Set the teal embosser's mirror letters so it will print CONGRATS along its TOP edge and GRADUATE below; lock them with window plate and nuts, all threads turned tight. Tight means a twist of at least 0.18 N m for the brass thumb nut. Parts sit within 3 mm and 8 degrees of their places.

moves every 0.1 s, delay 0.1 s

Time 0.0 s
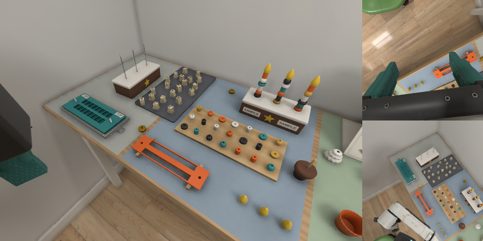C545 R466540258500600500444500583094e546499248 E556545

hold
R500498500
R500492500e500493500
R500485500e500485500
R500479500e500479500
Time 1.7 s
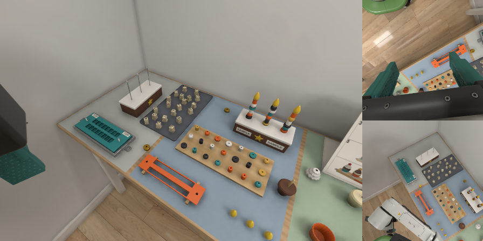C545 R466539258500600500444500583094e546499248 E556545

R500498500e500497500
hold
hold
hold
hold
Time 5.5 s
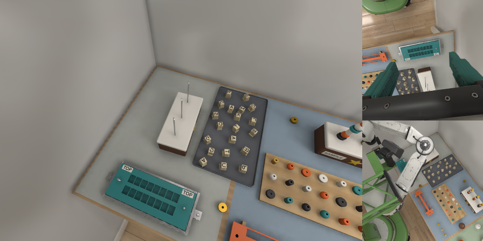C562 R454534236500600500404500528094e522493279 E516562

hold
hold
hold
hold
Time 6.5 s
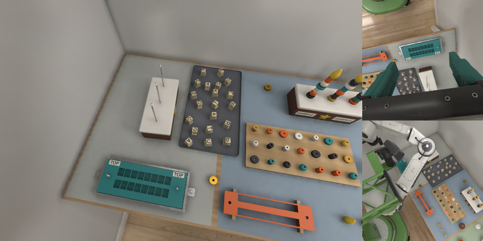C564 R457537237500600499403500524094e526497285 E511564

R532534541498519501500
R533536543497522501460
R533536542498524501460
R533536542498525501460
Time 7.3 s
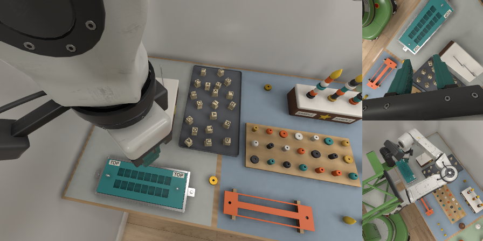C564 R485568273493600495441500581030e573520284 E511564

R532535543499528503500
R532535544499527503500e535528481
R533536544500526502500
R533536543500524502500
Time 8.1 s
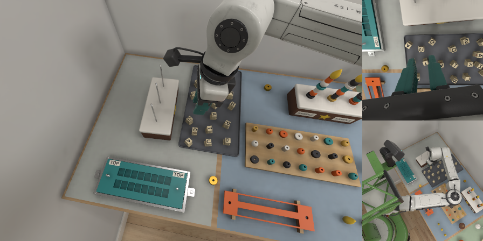C564 R512598309484599501508500600024e595539270 E511564

R514515519501506500500
R509509512501504500500
R505504506
R501501502
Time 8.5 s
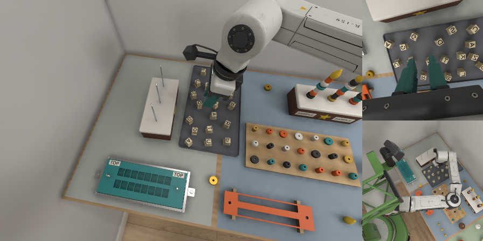C564 R517604317483599503517500599024e596542269 E511564

R499500500500500500500
hold
R500499501
R502499511
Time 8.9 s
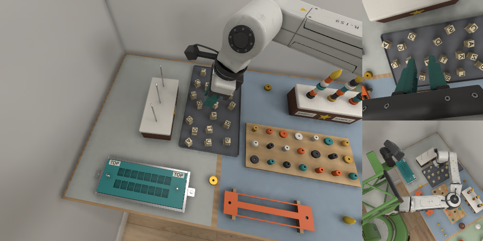C564 R517605317483599503517500599024e595542269 E511564

R504499524
R506500539
R508499548
R508499547
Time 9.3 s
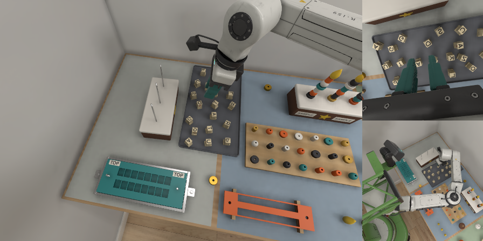C564 R519605329483599502517500599024e589541274 E511564

R507500541
R505500530
R503499520
R502499510
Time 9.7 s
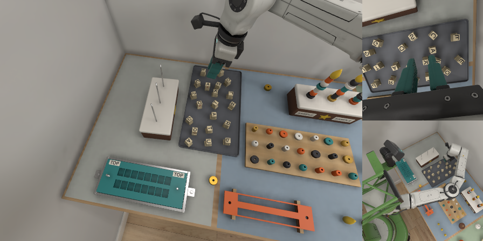C564 R522604345483599502516501599024e581540278 E511564

hold
R500500500
hold
R499501500500501500500
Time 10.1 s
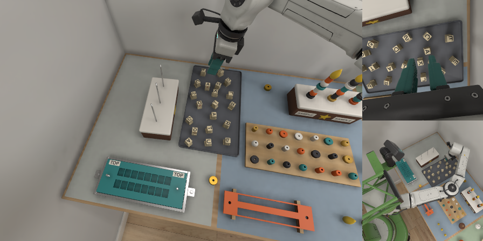C564 R522604347483599503517500599024e581540279 E511564

R494506503500508499500
R489511507499516497500
R486515508498524495500
R487517508498530495500
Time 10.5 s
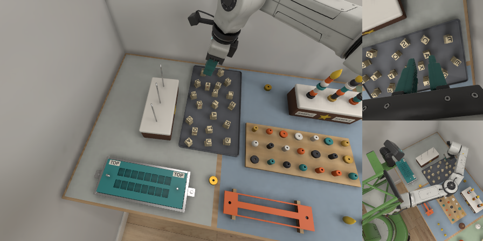C564 R518609349488599504537501593024e575540281 E511564

R489518507498532495500
R491519506497532495500
R492520505496531495500
R494521503496529496500
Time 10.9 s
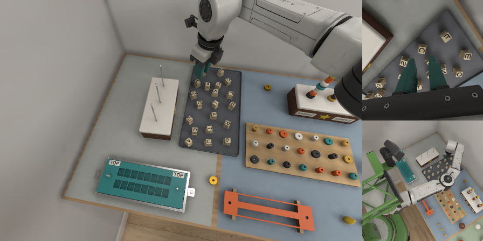C564 R514617352497600503575501566024e564543285 E511564

R496519501497521497500
R498516500499511499500
R500509500500505500500
hold
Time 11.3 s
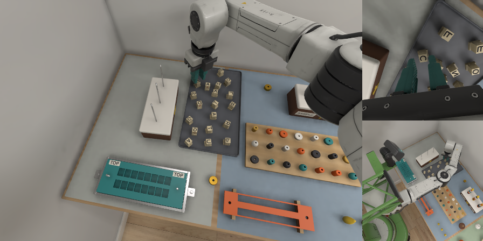C564 R513624352500600500588500548024e558546285 E511564

R500499500
hold
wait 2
R500506500
R500513500500499500500
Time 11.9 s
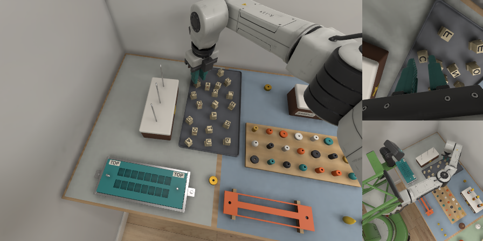C564 R513625352499600500588500548024e558546285 E511564

R500515500
R500511500
R500506500
hold
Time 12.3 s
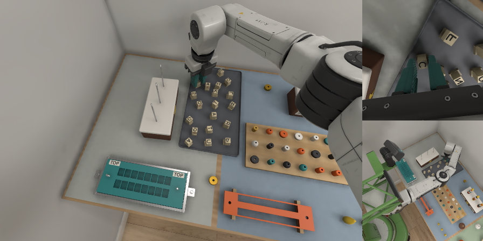C564 R513630352500600500587500549024e556549285 E511564

hold
R500499500500500500484
hold
hold
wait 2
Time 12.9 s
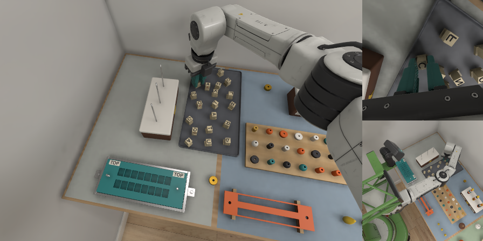C564 R513630352500600500587500549015e556549285 E511564

hold
hold
hold
R500488499
R500475498500498500500
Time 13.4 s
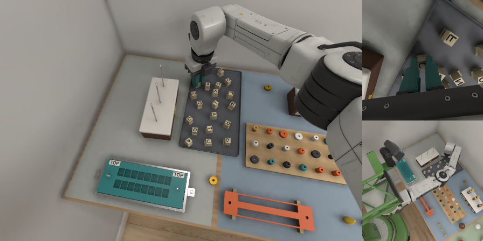C564 R513628352500600500587500549015e557548285 E511564

R499464494500488500500
R496462487499478500500e519484499
R494469478499470499500
R492480471500467499500
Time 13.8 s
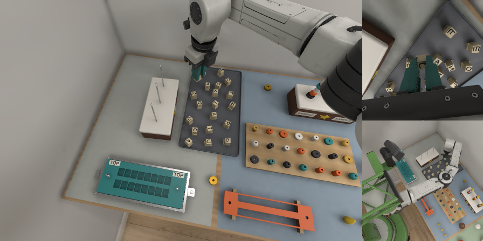C564 R512614347500600500570500571015e564541285 E511564

R492488469500466500500
R492494470499466500500
R492497471499465500500
R492498472499465500500
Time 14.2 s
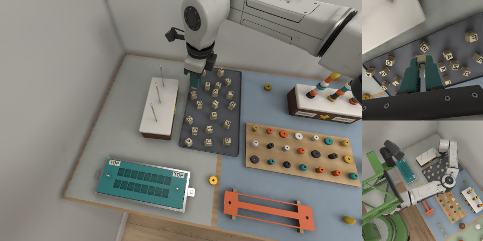C564 R508610334500600501526499597015e572539283 E511564

R492499474499466500500
R492500474499466500500
R493500475500466500500
R493500476500466500500
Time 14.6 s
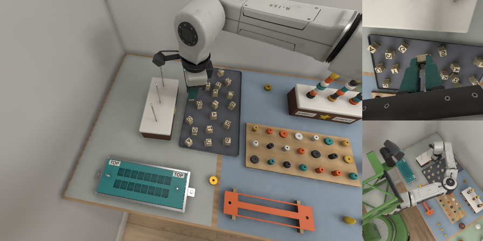C564 R505610323500600500475500597015e575537282 E511564

R493500476500466500500
R493499476499466500500
R494499476499466500500
R494500477500466500500e504502498
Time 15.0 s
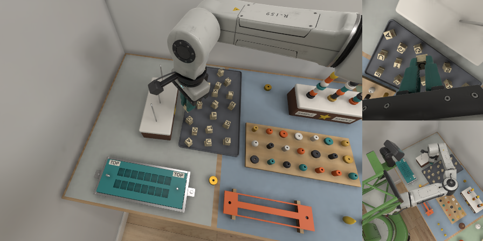C564 R502610313500600500431500573015e577536281 E511564

R494500477500466500500e502501499
R493500476499466500500
R493499476499465500500
R493500476500465500500
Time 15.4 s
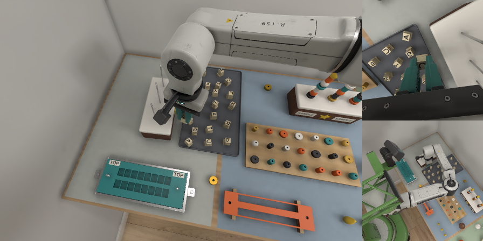C564 R499610303500600500404500529015e577535281 E511564

R493500476500466500500
R493499476500466500500
R493499476500466500500
R493500475500466500500
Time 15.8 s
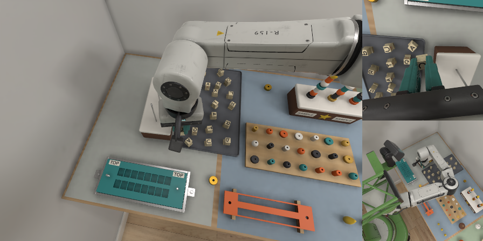C564 R496610293500600501402500479015e576533282 E511564

R493500474499466500500
R492499473499466500500e493498503
R492500472500466500500e492500503
R492501471500466500500
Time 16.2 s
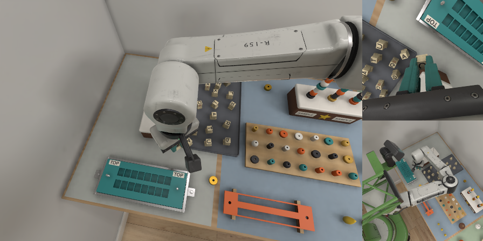C564 R493610281500600500425500434015e573532283 E511564

R491502469500466500500
R491504467500466500500
R491509468500469500500
R492512472500475500500
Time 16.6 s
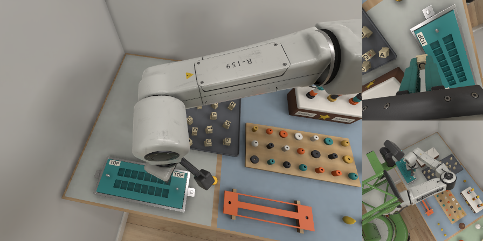C564 R489613268500600500466500406015e567532285 E511564

R495514482499483500500
R498513492500490500500
R500508498
hold
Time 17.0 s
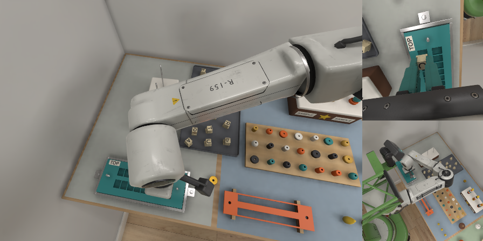C564 R488618263500600500482500402015e563534286 E511564

hold
R498507500
R497514501e497512499
R498515501e499512499
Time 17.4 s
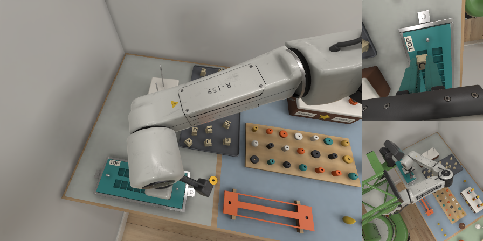C564 R487621263500600500482500402015e563537286 E511564

R500512501e499508499
R500507500500499500500e499505499
hold
R500500500
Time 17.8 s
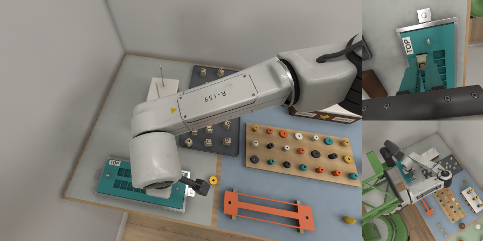C564 R487624263500600500483500401015e562539286 E511564

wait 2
R500501500500501500500
R500503500
R500504500
R500503500
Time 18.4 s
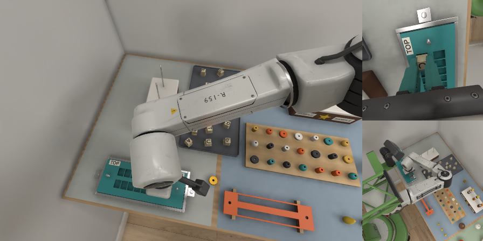C564 R487625263500600500482500402015e562540286 E511564

R500503500
hold
R500501499
hold
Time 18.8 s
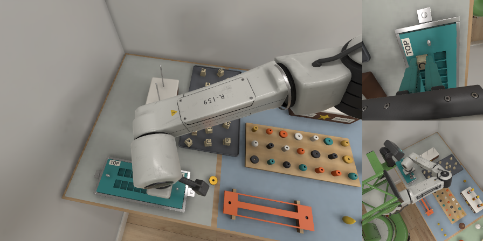C564 R487626263500600500482500402015e562540285 E511564

hold
hold
R500502500
R500503500500500500510
R500502500500500500509
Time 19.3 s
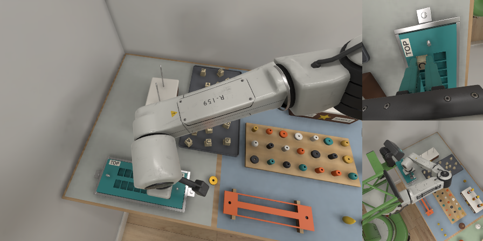C564 R487627263500600500482500402015e562541285 E511564

hold
R500500500
hold
hold
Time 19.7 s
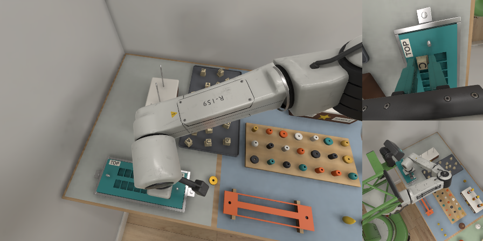C564 R487628263500600500482500402024e562541285 E511564

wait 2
R500489500500503500500
R501478501500508500500
R504474507500518500500
R508476513500529500500
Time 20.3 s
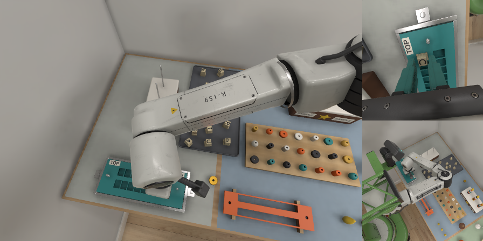C564 R487623263500600500477500403024e563539286 E511564

R511482517500534500500e521499494
R513488520500534500500
R512493520500534500500
R512495519500535500500
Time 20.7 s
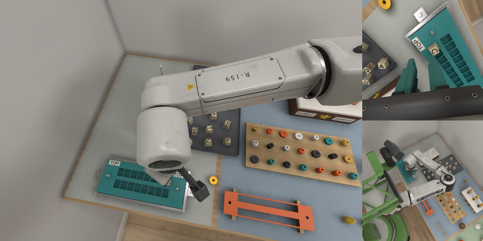C564 R492614272500600500431500427024e573536283 E511564

R511497518500535500500
R511498518500534500500
R511499517500534500500
R511499517500535500500e511507493
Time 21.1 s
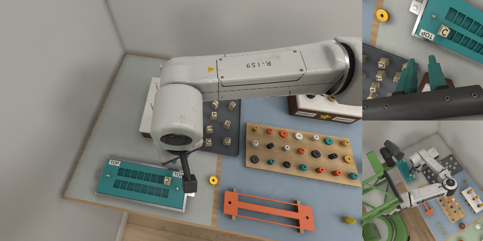C564 R497613279500600500404500471024e579538280 E511564

R510500516500535500500e510509493
R509500516500534500500e508508494
R509500515500534500500e508508494
R510499515500534500500
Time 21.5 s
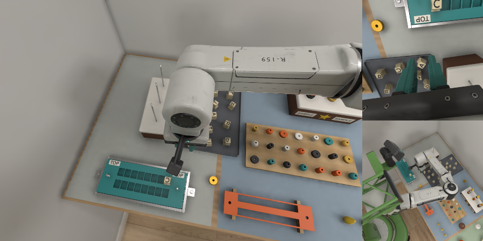C564 R501613286500600500402500522024e583541277 E511564

R510499514500535500500
R509500514500535499500
R508500514500534499500
R508500514501534500500
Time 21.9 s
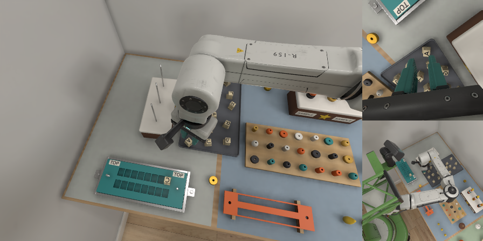C564 R505613292500600500426501567024e585543275 E511564

R509499514501534500500e506509494
R509500514500535500500
R508500514500535500500
R509500513500534500500
